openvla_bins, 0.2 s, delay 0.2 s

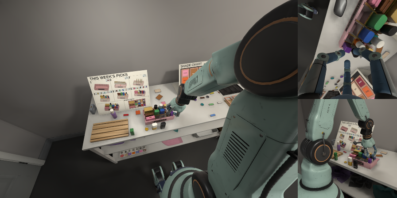R 170 81 686, -4 46 89, -19 -88 44, 27, tips 0 -15 146, 22 12 147, -21 12 147. Base. Camera 693, 0 -64 -77

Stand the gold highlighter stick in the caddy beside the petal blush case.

106 136 113 122 127 125 97 128 125 128 130 130 128 126 129 128 128 128 128
